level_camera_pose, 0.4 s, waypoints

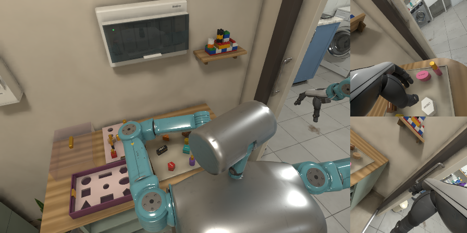R 556 571 662, 0 100 0, -19 0 98, 96, tips 15 -12 123, 21 106 124, 4 106 125. L 148 724 650, -1 100 0, -45 0 -89, 30, tips 15 -24 124, 24 -69 125, 6 -69 125. Base. Camera 826, -2 66 75, 100 3 0
R639643415500600500481500598096t500500500i500500500m500500500 L537681413499600500455500411030t500500500i500500500m500500500 B500500500

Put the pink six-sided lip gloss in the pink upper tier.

L561681409500600500451500413030
